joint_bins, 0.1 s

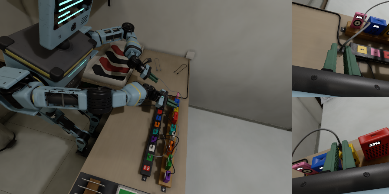R joints 124 -5 -121 64 29 -54 -61, 742 59 124, 93 7 -37, -1 -98 -20, 9. L joints 126 57 -111 126 23 -66 -88, 582 252 130, 85 2 -53, 1 -100 -1, 14. Torso joints 379. Base. Camera 636 -518 767, -10 67 -73, 97 24 9

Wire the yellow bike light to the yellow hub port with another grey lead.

126 127 128 124 128 130 127 0 128 128 128 128 128 128 128 1 128 128 128 128
